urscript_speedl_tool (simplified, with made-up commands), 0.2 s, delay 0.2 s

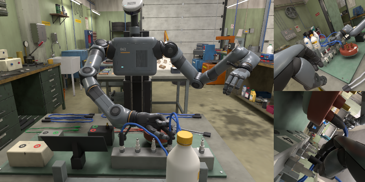R 110 339 583, 56 13 -82, 83 -1 56, 10, tips 16 34 123, 25 61 125, 6 60 125, -14 43 56. L 428 250 831, -40 90 -14, 51 35 78, 24, tips 17 -27 124, 25 -67 124, 6 -67 124, -13 -40 67. Base. Camera 473, 0 28 96, 100 1 0

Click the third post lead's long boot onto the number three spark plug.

right: speedl(in_tool([0.028, -0.005, 0.003, 0.01, 0.02, 0.02]), a=5)
right: rq_move(255)
right: set_thumb([0.000, 0.000, 0.000])
right: set_index([0.000, 0.000, 0.000])
right: set_middle([0.000, 0.000, 0.000])
right: set_ring([0.000, 0.000, 0.000])
left: speedl(in_tool([0.002, 0.000, -0.001, 0.00, 0.00, 0.00]), a=5)
left: rq_move(192)
left: set_thumb([0.000, 0.000, 0.000])
left: set_index([0.000, 0.000, 0.000])
left: set_middle([0.000, 0.000, 0.000])
left: set_ring([0.000, 0.000, 0.000])
set_base([0.000, 0.000, 0.00])
